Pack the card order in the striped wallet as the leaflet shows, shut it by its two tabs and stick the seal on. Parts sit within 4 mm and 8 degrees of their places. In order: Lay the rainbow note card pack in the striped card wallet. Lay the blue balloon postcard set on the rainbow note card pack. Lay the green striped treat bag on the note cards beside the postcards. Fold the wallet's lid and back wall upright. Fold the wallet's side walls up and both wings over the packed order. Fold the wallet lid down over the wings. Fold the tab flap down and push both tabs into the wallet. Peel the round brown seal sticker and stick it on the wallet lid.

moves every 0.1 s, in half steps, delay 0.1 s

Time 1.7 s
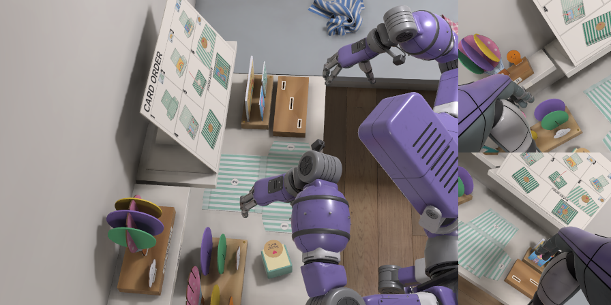C557 R547826506500600500400500509096t515488623i521606624m504606625r487607622e623829519 L491820413500600500600500491096t515512623i521394624m504394625r487393622e518788336

hold
R500494500e484510506 L500494500e487520506
R500480500e459516511 L501478502e472542519
R500468500e448508513 L500466500e468550530
R500466500500500500500e451500510 L500466500e472548535
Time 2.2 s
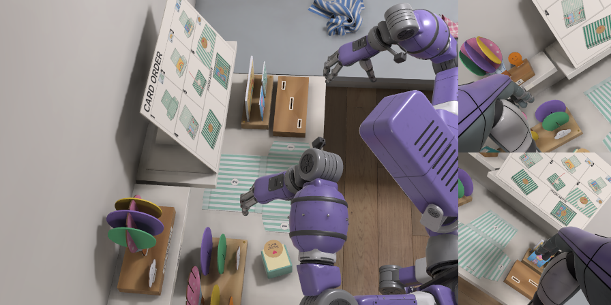C557 R547823506500600500400500509096t515488623i521606624m504606625r487607622e619831520 L491817413500600500600500491096t515512623i521394624m504394625r487393622e515792338

R500476500e456504506 L500480500e479540531
Re464508504 Le489522518
L497504500
hold
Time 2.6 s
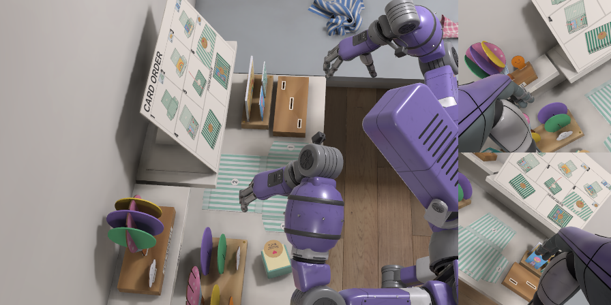C557 R547819506500600500400500509096t515488623i521606624m504606625r487607622e609832521 L491813413500600500600500491096t515512623i521394624m504394625r487393622e511800344

hold
hold
hold
B499496500
B497491499
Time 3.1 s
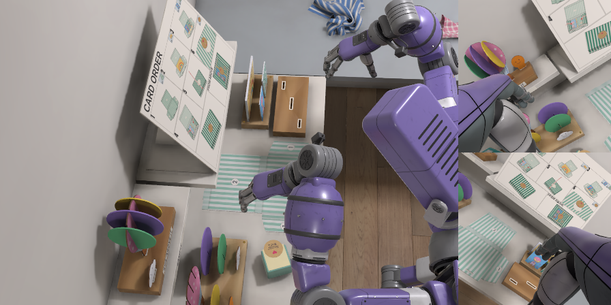C557 R547819506500600500400500509096t515488623i521606624m504606625r487607622e609832522 L490813413500600500600500491096t515512623i521394624m504394625r487393622e511800344

B495486499
B493481498
B491477498
B490473498
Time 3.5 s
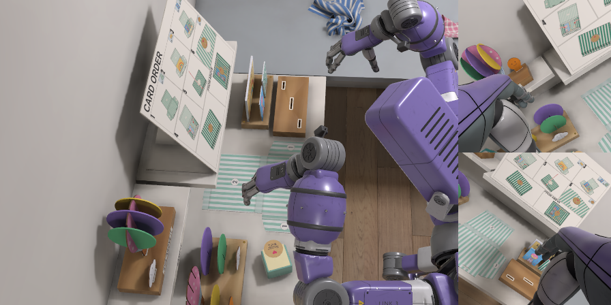C557 R550819512500600500400500509096t515488623i521606624m504606625r487607622e612832527 L493813418500600500600500491096t515512623i521394624m504394625r487393622e513800349

B489470498
B488468497
B487465497
R500500500 B487464497
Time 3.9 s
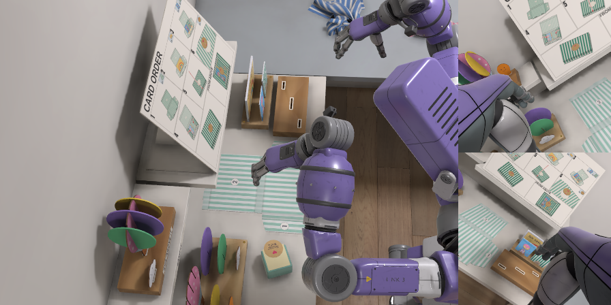C557 R556819525500600500400500510096t515488623i521606624m504606625r487607622e619832539 L499813431500600500599500490096t515512623i521394624m504394625r487393622e519800362

B487463497
B487463497
B486463497
B487465497
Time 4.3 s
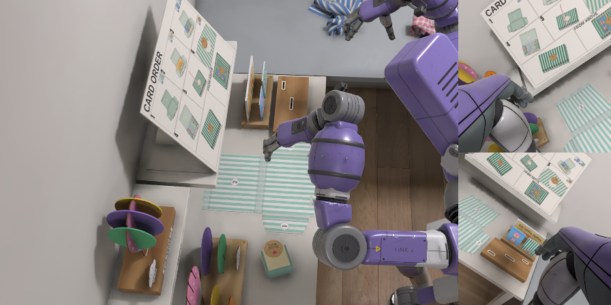C557 R564819540500600500401500511096t515488623i521606624m504606625r487607622e627832554 L506813448500600500599500489096t515512623i521394624m504394625r487393622e526800379

B488468497
B489471497
B491475498
B492478498
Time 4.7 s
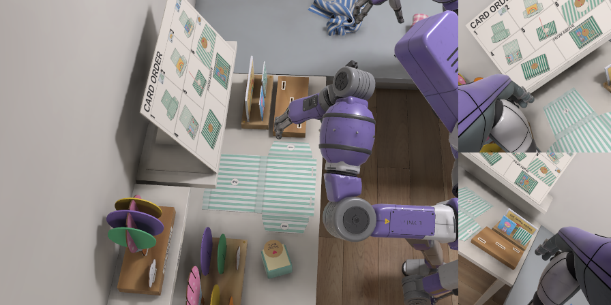C557 R573819556500600500401500512096t515488623i521606624m504606625r487607622e636832571 L514813464500600500599500488096t515512623i521394624m504394625r487393622e533800396

B493482498
B495487499
B497492500
hold
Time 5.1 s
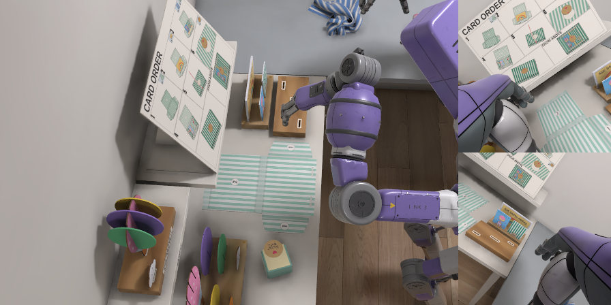C557 R577819563500600500401500512096t515488623i521606624m504606625r487607622e640832576 L518813472500600500599500488096t515512623i521394624m504394625r487393622e536800402

hold
hold
hold
L501500501
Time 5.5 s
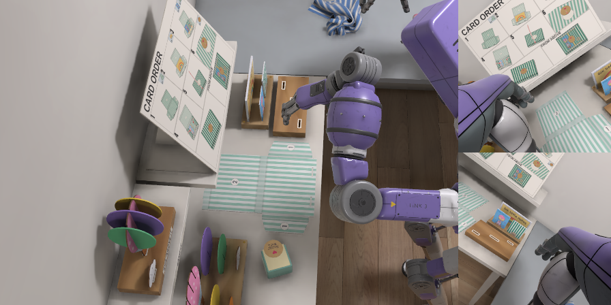C557 R577819563500600500401500512096t515488623i521606624m504606625r487607622e640832576 L518813471500600500599500488096t515512623i521394624m504394625r487393622e536800402

hold
hold
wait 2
Ri501500500r500492501
Ri502500500m501500500r500462496
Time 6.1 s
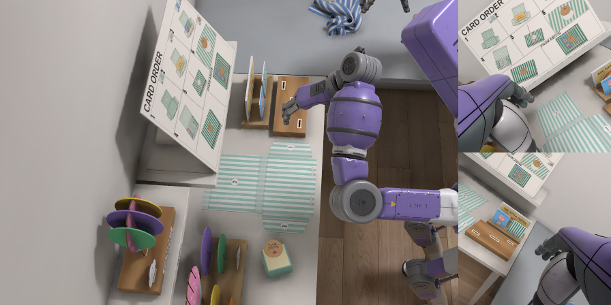C557 R577819563500600500401500512096t515488623i521606624m504606625r487605622e640832576 L518813472500600500599500488096t515512623i521394624m504394625r487393622e536800402

Rm502500500r502437471
Ri502500500m502500500r502447450
Rr503473454
Rr501495473
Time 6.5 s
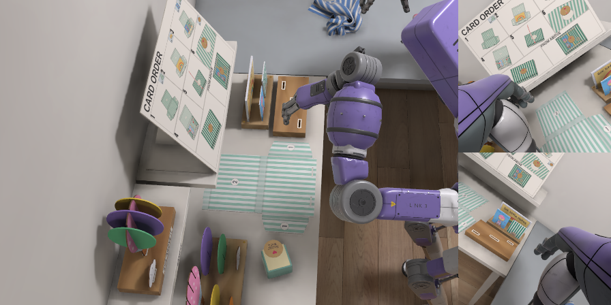C557 R577819563500600500401500512096t515488623i524605624m506606625r490540577e640832576 L518813472500600500599500488096t515512623i521394624m504394625r487393622e536800402

Rr500500491
Rr500501495
hold
R497500500
R494502500499500501500
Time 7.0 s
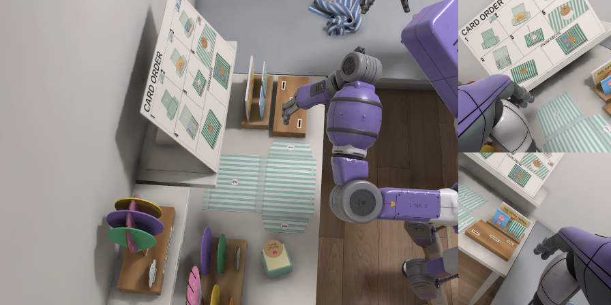C557 R577819563500600500401500512096t515488623i524605624m506606625r490540566e640832576 L518813472500600500599500488096t515512623i521394624m504394625r487393622e536800402

R489504499
R485506498496502501500e490506501
R480508499496502501500e487506501
R476510497494502503500e487510501
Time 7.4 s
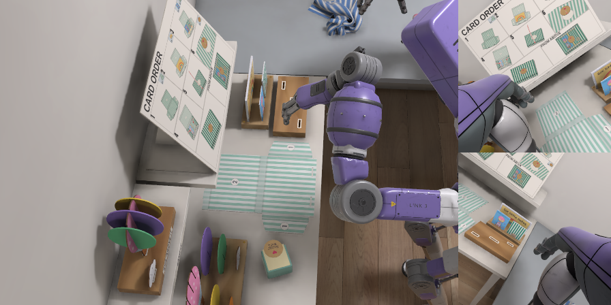C557 R575820563499600498401499513096t515488623i524605624m506606625r490541566e639832576 L518813472500600500599500488096t515512623i521394624m504394625r487393622e536800402

R472510496494502503500e484508501
R468510494494502503500e483508502
R462512494494502503500e480508502
R459516491493502504500e479510500
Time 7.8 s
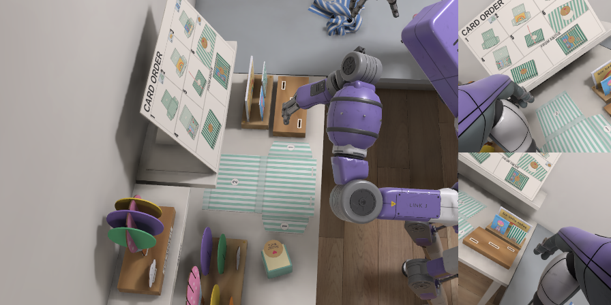C557 R569822562497600494401498514096t515488623i524605624m506606625r490541566e636834577 L518813472500600500599500488096t515512623i521394624m504394625r487393622e536800402

R457514491493502504500e479510500
R454516488493500504500e476510500
R450516486494500505500e473508500
R448516482494502505500e470508500
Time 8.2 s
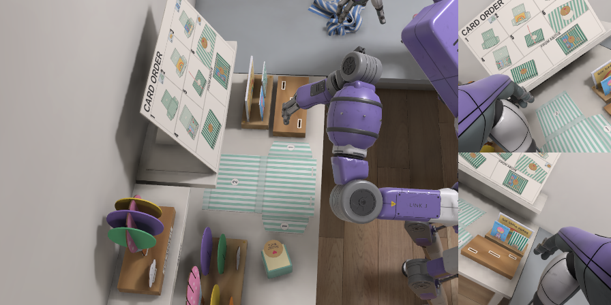C557 R560825560495599489401497515096t515488623i524605624m506606625r490541566e631835577 L518813472500600500599500488096t515512623i521394624m504394625r487393622e536800402

R446516479496502504500e467506500
R444516478496500504500e467504500
R443518476496500504500e470504500
R443518473496500504500e466502498
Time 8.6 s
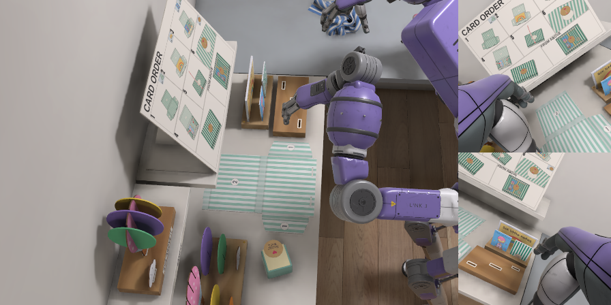C557 R548828555493599485401495516096t515488623i524605624m506606625r490541566e624836577 L518813472500600500599500488096t515512623i521394624m504394625r487393622e536800402

R445516472498500504500e463500498
R443516470500500506500e462498497
R445518469501500504500
R448516469501500504500
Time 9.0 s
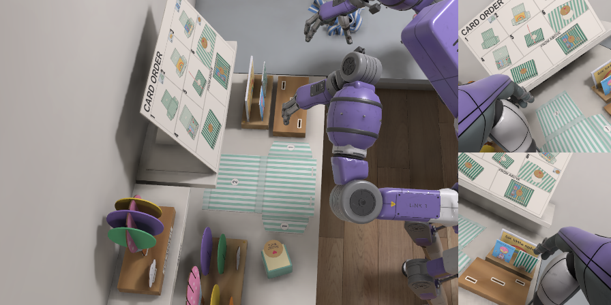C557 R536832549490598484402493516096t515488623i524605624m506606625r490541566e617835577 L518813472500600500599500488096t515512623i521394624m504394625r487393622e536800402

R450516469503500506500e470490497
R453516470504498504500e475484499
R456516472504498504500e479482500
R460516474504500504500e477482499
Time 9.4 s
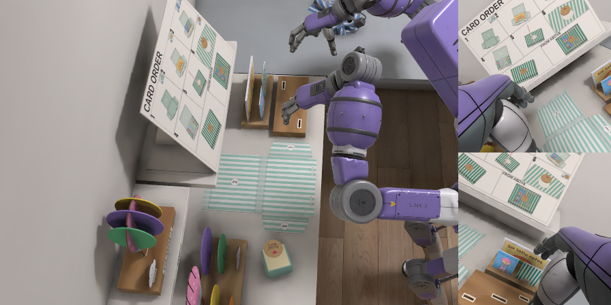C557 R525835543488598486402490515096t515488623i524605624m506606625r490541566e610833576 L518813472500600500599500488096t515512623i521394624m504394625r487393622e536800402

R463516477507500505500e480480499
R466516480507500505500e483480499
R470516484507500505500e486480499
R474514486507498505500e485480498
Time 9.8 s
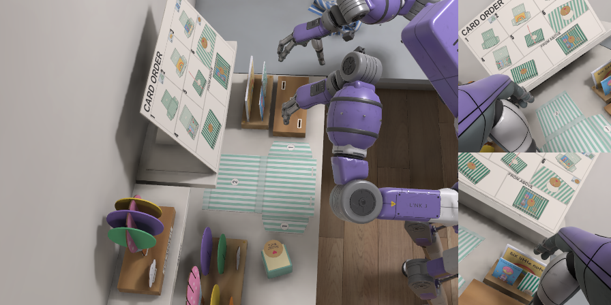C557 R515839538484598491402486515096t515488623i524605624m506606625r490541566e604827576 L518813472500600500599500488096t515512623i521394624m504394625r487393622e536800402

R475512488507500505500e489480499
R478512490507500505500e492480500
R480510493507500502500e487482498
R485510498507500502500e490484498
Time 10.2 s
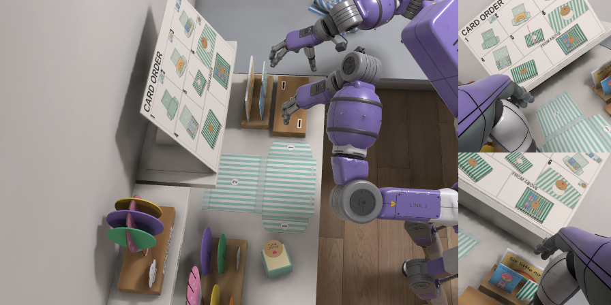C557 R511842536482598496402483513096t515488623i524605624m506606625r490541566e602824576 L518813472500600500599500488096t515512623i521394624m504394625r487393622e536800402

R487510498506500503500e497486500
R489508499506500503500e497486500
R490508498504500502500e499490501
R492506500504500502500e497492500
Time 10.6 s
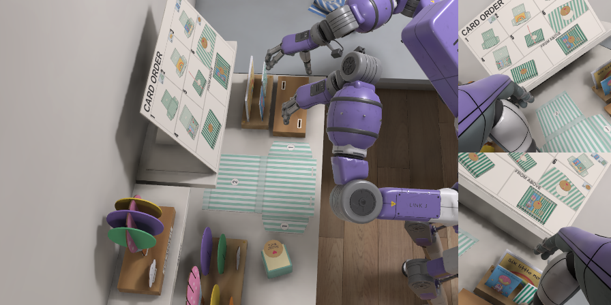C557 R507844535480598501403480512096t515488623i524605624m506606625r490541566e600821575 L518813472500600500599500488096t515512623i521394624m504394625r487393622e536800402

Re501494501
R497502500501500501500
R499502501
hold
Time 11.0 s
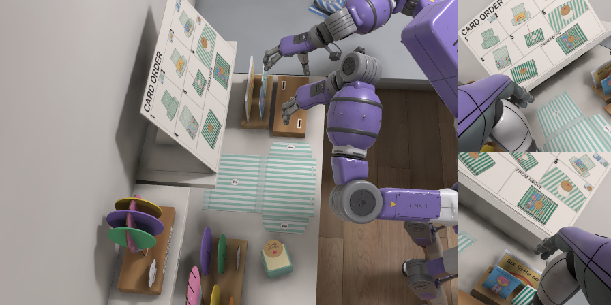C557 R506845535479598502403479512096t515488623i524605624m506606625r490541566e600820575 L518813472500600500599500488096t515512623i521394624m504394625r487393622e536800402

hold
hold
Lt505497501i500497499m500499500
Lt534476502i501487494m500492499r500497499
Lt557446489i503478488m500480496r499488496
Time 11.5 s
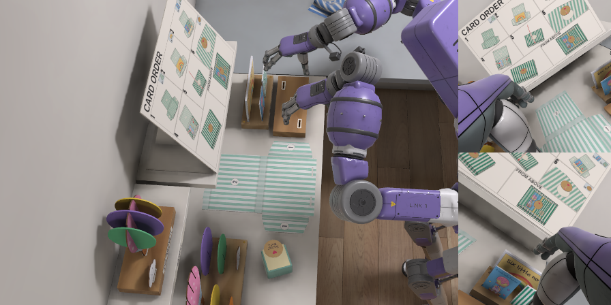C557 R506845536479598502403479512096t515488623i524605624m506606625r490541566e600820575 L518813472500600500599500488096t525506625i521390623m504391625r487393621e536800402

Lt553420469i505469477m500462484r497476488
Lt515412454i504475479m500464480r496473484
Lt485434461m500480487r497481487
Li501494493m501491491r498488490
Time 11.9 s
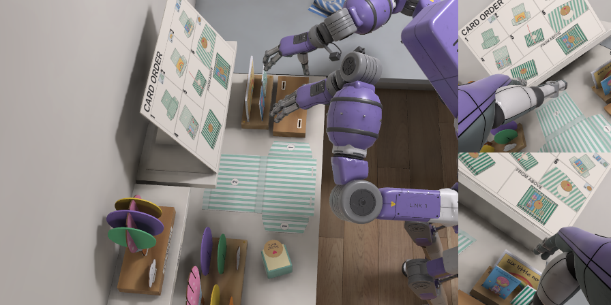C557 R506845536479598502403479512096t515488623i524605624m506606625r490541566e600820575 L518813472500600500599500488046t577419587i525363604m504353609r484366608e536800402

Lt489491496i499500500m500497497
Lt496505505i494521516m500520513r500506505
Lt493520512i491553526m499571519r502545519
Lt483533511i493577519m501600486r505588501
